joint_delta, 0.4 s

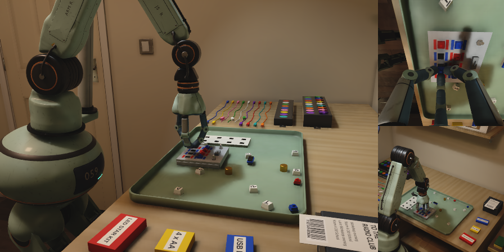R joints -9 15 126 -4 30 40, 358 56 55, 0 -1 -100, 88 -47 1, 8, tips 0 -15 146, 12 8 146, -6 4 144. Torso joints 258. Base. Camera 644 -768 352, -32 91 -27, 95 32 -4

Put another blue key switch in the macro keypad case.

R475504496506501535492t500505498i496494497m502498498 B500500500
